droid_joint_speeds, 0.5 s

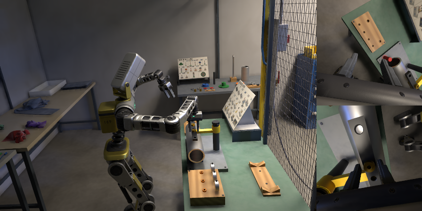R joints 88 28 -81 88 -92 98 159, 483 -108 1002, 0 0 -100, -99 16 0, 40. L joints 107 84 -82 125 -90 91 -101, 392 340 1099, 41 0 -91, 55 -80 25, 56. Torso joints 420. Base. Camera 202 -1639 1775, 4 94 -35, 99 -8 -10

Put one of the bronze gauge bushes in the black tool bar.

[0.13, 0.09, 0.03, 0.02, 0.11, 0.10, -0.05, 0.67, -0.01, 0.01, -0.01, 0.01, -0.02, -0.02, 0.00, 0.49, 0.008, 0.000, 0.000, 0.000]
